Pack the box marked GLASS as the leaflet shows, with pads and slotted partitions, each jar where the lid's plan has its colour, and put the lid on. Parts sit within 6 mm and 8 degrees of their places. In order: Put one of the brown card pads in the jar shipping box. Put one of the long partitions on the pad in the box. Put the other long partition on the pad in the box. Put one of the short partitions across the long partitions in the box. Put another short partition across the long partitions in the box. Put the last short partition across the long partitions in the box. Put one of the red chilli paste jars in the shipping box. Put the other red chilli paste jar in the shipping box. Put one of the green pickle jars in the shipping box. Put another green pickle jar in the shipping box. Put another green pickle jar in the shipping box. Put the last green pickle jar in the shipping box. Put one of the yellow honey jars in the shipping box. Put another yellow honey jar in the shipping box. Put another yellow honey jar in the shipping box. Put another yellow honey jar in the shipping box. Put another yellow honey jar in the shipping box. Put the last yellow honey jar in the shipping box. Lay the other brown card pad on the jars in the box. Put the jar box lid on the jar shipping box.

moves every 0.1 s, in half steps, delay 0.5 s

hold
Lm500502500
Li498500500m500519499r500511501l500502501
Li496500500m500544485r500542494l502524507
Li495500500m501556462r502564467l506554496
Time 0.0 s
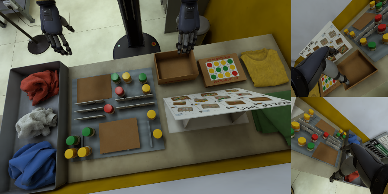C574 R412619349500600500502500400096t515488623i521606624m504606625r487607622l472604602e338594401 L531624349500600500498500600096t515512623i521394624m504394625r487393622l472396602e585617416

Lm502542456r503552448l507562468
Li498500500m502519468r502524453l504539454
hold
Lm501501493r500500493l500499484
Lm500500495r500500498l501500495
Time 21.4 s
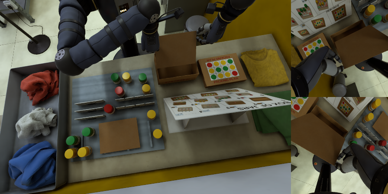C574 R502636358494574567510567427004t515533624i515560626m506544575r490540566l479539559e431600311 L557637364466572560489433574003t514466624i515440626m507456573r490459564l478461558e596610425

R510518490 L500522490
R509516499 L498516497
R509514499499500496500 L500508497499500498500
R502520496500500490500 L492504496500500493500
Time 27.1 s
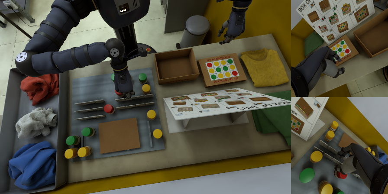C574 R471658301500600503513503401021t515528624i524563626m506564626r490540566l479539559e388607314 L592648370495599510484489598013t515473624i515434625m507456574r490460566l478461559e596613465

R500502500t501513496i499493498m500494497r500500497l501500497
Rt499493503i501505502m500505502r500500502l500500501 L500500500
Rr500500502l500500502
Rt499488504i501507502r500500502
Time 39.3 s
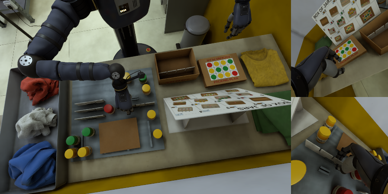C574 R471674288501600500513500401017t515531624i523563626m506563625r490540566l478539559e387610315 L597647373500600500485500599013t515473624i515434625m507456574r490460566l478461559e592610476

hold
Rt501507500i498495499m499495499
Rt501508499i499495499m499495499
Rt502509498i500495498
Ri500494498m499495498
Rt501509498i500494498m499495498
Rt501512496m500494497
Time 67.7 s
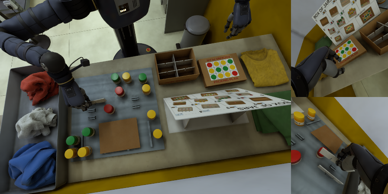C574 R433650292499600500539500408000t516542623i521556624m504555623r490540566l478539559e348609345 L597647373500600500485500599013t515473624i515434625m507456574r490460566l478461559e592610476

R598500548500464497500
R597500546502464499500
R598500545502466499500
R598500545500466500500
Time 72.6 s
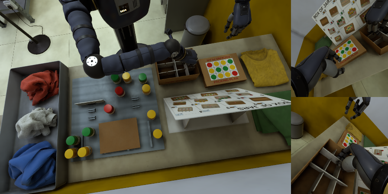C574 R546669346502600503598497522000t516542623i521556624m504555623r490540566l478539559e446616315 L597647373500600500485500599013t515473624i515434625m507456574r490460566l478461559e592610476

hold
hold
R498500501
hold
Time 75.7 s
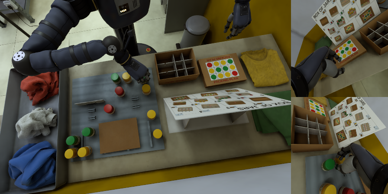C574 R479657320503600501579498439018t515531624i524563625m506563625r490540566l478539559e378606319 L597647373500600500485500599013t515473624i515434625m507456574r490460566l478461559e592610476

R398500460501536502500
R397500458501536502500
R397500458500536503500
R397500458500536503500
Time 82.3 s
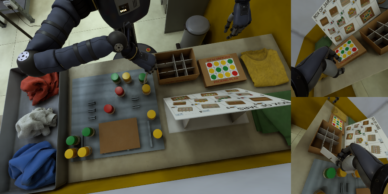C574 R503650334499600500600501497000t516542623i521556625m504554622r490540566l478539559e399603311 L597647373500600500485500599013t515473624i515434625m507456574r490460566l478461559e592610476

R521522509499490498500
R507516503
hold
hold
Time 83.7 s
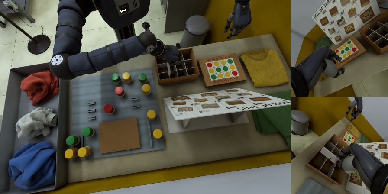C574 R521654342501600500597499525000t516542623i521556625m504554622r490540566l478539559e421606309 L597647373500600500485500599013t515473624i515434625m507456574r490460566l478461559e592610476

R498508501508500501500
R499512496511500502500
R500520493508500501500
R503524493
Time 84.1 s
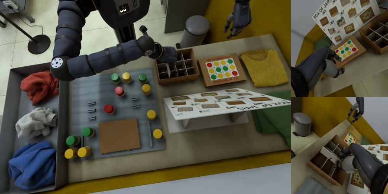C574 R520657342503600501596497529000t516542623i521556625m504554622r490540566l478539559e420609309 L597647373500600500485500599013t515473624i515434625m507456574r490460566l478461559e592610476

R500524497
R500520500
R500522500
R500524500
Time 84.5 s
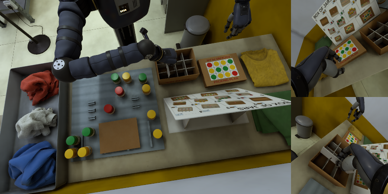C574 R520660342502600508596496529000t516542623i521556625m504554622r490540566l478539559e420612309 L597647373500600500485500599013t515473624i515434625m507456574r490460566l478461559e592610476

R498524501
R500522500
R500522500e500504500
R500522500
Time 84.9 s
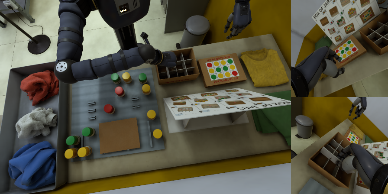C574 R520664342502600508596496529000t516542623i521556625m504554622r490540566l478539559e420615309 L597647373500600500485500599013t515473624i515434625m507456574r490460566l478461559e592610476

R500524500
R498524501
R497514500
R499504498
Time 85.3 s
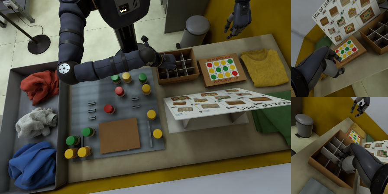C574 R520670342502600508596496529000t516542623i521556625m504554622r490540566l478539559e420617309 L597647373500600500485500599013t515473624i515434625m507456574r490460566l478461559e592610476

hold
hold
hold
Rt499502500i500497499m500498499
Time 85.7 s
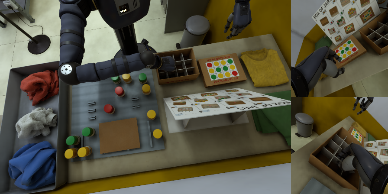C574 R520674342502600508596496529000t516542623i521556625m504554622r490540566l478539559e420619310 L597647373500600500485500599013t515473624i515434625m507456574r490460566l478461559e592610476

Rt500499500i500499500m500499500
Rt500499500i500502500m500502500
R500500500t500498499i500503500m500503500
R500486500t500497500i500504500m500504500
R500466500t500496500i500504500m499504500
R500448500t500494500m500503501
R500436500t499494500i501502500m502503502
R500434500t499495501i502501501m502503503
R500440500i502501501m502503502e499466498
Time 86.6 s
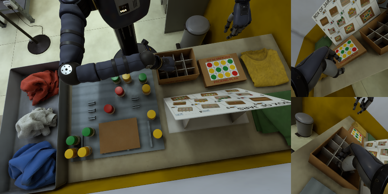C574 R520673342502600508596496529004t516539623i522559625m504557622r490540566l478539559e420619310 L597647373500600500485500599013t515473624i515434625m507456574r490460566l478461559e592610476

R500454500t500498501e500472500
R498468501t500499500e500484500
R498484501m501501500e500494500
R500496500e500498500
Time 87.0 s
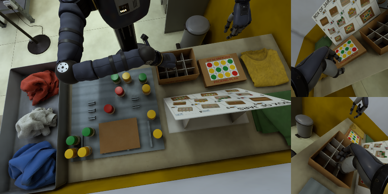C574 R520660342502600507596496528014t515532624i522562625m505561624r490540566l478539559e420613309 L597647373500600500485500599013t515473624i515434625m507456574r490460566l478461559e592610476

Re500500500
hold
hold
hold
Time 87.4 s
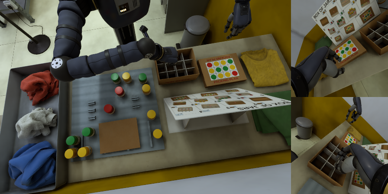C574 R520653342502600508596496529017t515531624i524563626m506563625r490540566l478539559e420609309 L597647373500600500485500599013t515473624i515434625m507456574r490460566l478461559e592609476

Rt500499500i500503500
Rt499490502i499513502m499492494
Rt499475502i496528502m499482477
Rt500466500i493535499m499482462
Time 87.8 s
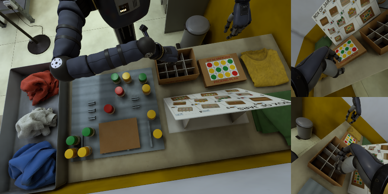C574 R520653342502600508596496529018t515530624i524563626m506563625r490540566l478539559e420609309 L597647373500600500485500599013t515473624i515434625m507456574r490460566l478461559e592610476

Rt501467497i494529496m501491460
Ri495516496m501497475
hold
Rm500499495
hold
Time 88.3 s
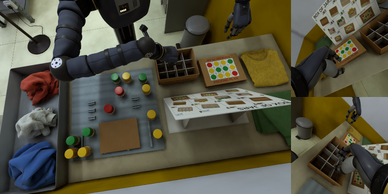C574 R520653342502600508596496529036t514515627i522583628m505549610r490540566l478539559e420609309 L597647373500600500485500599013t515473624i515434625m507456574r490460566l478461559e592610476

R491500494502500499500t500507501i500492501
R472502485503498500500t500511501i500489501
R451506473507498503500t500515501i500488501
R432508463508498504500t500512500
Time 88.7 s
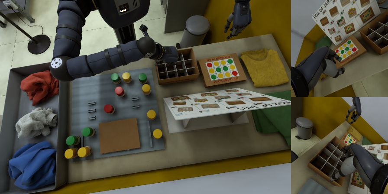C574 R520653342502600508596496529071t515488623i516605624m506543578r490540566l478539559e420609309 L597647373500600500485500599013t515473624i515434625m507456574r490460566l478461559e592610476

R419510455510496503500t500505500i500494500e420516508
R414512451511496505500t500504500i500495500e420514512
R411512451511496505500t500506500i500495500m500500499e421514517
R409512452511496505500t500502500i500498500e426514521
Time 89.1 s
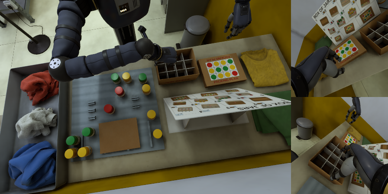C574 R516653340501600509595496529058t515497624i515596625m506543575r490540566l478539559e414611309 L597647373500600500485500599013t515473624i515434625m507456574r490460566l478461559e592610476

R411510451511496505500t500505500i500494500e430510523
R410510449512496506500t500498500i499500500
R410512449512494506500
R411512451511494505500i500503500
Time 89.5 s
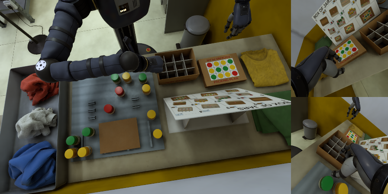C574 R498656330498599516595496531045t515505624i515588625m506543575r490540566l478539559e396614312 L597647373500600500485500599013t515473624i515434625m507456574r490460566l478461559e592610476

R415512453509496506500
R423510457509496506500
R438508465508496504500e481496511
R455506475505498504500e486494508
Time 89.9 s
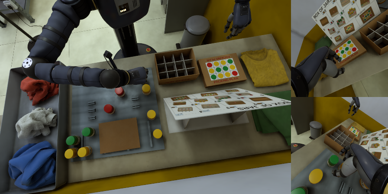C574 R478658320495597525594497534041t515509624i515585625m506543574r490540566l478539559e382616317 L597647373500600500485500599013t515473624i515434625m507456574r490460566l478461559e592610476

R472504485e491494504
R488502494501500502500e500502500
Re500498500
hold
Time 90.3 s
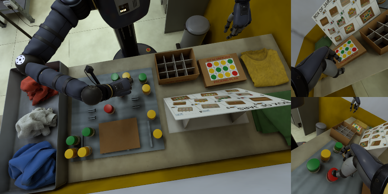C574 R460660310491595531593496537044t515507624i515587625m506543574r490540566l478539559e374617321 L597647373500600500485500599013t515473624i515434625m507456574r490460566l478461559e592609476

hold
hold
hold
R502514499t500504500i500496500
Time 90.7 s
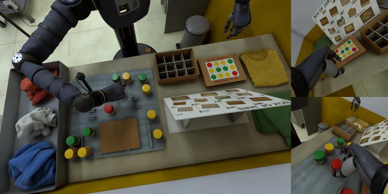C574 R455661308490594533593497537044t515507624i515587625m506543574r490540566l478539559e373616322 L597647373500600500485500599013t515473624i515434625m507456574r490460566l478461559e592610476

R503526498t500512500i500488500
R503530498i500488500
R502526499t500511500i500488500
R500514500t500509500i500495500
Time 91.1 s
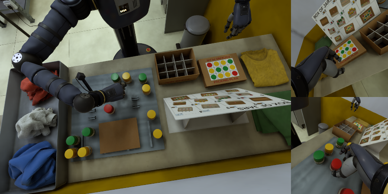C574 R455661308490594533593497537044t515507624i515587625m506543574r490540566l478539559e373616322 L597647373500600500485500599013t515473624i515434625m507456574r490460566l478461559e592610476

R500504500t500496500i500495500
Rt500500499
Rt500506498i501491498m500500498r500501498l501500498
Rt500513498i501487497m500500497r500500497
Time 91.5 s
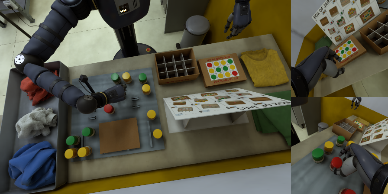C574 R456667307490594533593497537026t515518625i515575625m506543574r490540566l478539559e374618321 L597647373500600500485500599013t515473624i515434625m507456574r490460566l478461559e592610476

Ri501487497m500500497l501501497
Rt500514498i501486497m500500497r500500497
Rt501514498m500500497r500500497l501500498
R500496500500498500500m500500497r500500497l500500498
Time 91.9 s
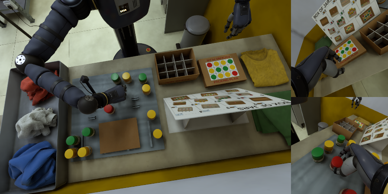C574 R456667307490594533593497537025t515518624i515572625m506543573r490540566l478539559e374619321 L597647373500600500485500599013t515473624i515434625m507456574r490460566l478461559e592610476

R500478500500496500500m500500497r500500497l500500498
R503452500500492500500
R511426509500486500500m500500497r500501497l500501498
R524414520500482500500
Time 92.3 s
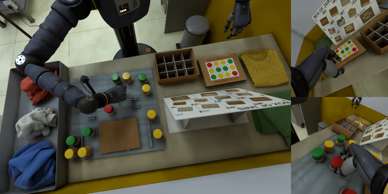C574 R456667307490594533593497537023t515519624i515571625m506543569r490540561l479540555e374619321 L597647373500600500485500599013t515473624i515434625m507456574r490460566l478461559e592610476

R547422538500480500500
R565442554500478500500m500501498r499501499l500501498e556480472
R578466565500478500500e564482472
R584486570500482500500
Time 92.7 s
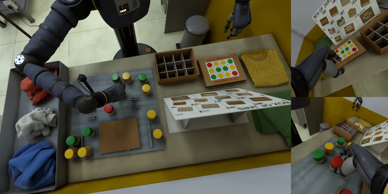C574 R458655308487594532590497544023t515519624i515571625m506543565r490541558l479541553e376616320 L596647373500600500485500599013t515473624i515434625m507456574r490460566l478461559e592610476

R585496572500484500500m500501499r500501499
R584498570502482499500
R584500570502482499500e589500483
R586500569500484500500e592494488
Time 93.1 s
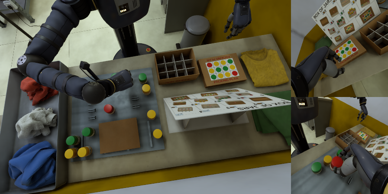C574 R470645318483594529582497557024t515519624i515571625m506544563r490541557l478542551e387612315 L597647373500600500485500599013t515473624i515434625m507456574r490460566l478461559e592610476

R587500571500484500500e599492494
R584500570500484500500e599498501
R579498566500484497500e593500507
R569500559500486497500e584498511
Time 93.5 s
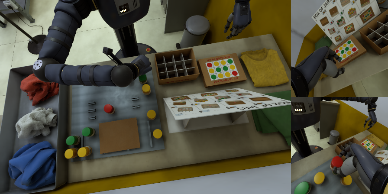C574 R491645335478594527573497568024t515519624i515571625m506545562r490542556l478542551e405612310 L597647373500600500485500599013t515473624i515434625m507456574r490460566l478461559e592610476

R546512541500492500500
R525520521500496500500
R509514509
hold
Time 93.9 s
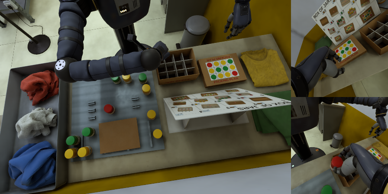C574 R509645350475594524564497577024t515519624i515571625m506545562r490542556l478542551e427611310 L597647373500600500485500599013t515473624i515434625m507456574r490460566l478461559e592610476

hold
hold
hold
hold
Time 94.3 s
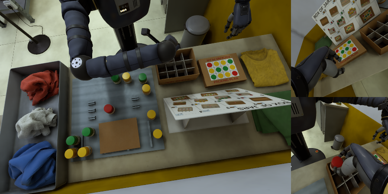C574 R514648355474594523561497579024t515519624i515571625m506545562r490542556l478542551e436613312 L597647373500600500485500599013t515473624i515434625m507456574r490460566l478461559e592610476

hold
R500516500
R500536500499500498500
R500550500
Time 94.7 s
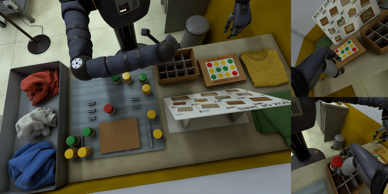C574 R513648354474594523562497579024t515519624i515571625m506545562r490542556l478542551e436613311 L597647373500600500485500599013t515473624i515434625m507456574r490460566l478461559e592610476

R499554498
R499550498e498520501
R500542500
R500532500
R500526500
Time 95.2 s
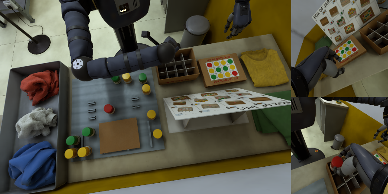C574 R513653355475594523561497579024t515519624i515571625m506545562r490542556l478542551e435617312 L597647373500600500485500599013t515473624i515434625m507456574r490460566l478461559e592610476

R498514501
R498504501
hold
hold
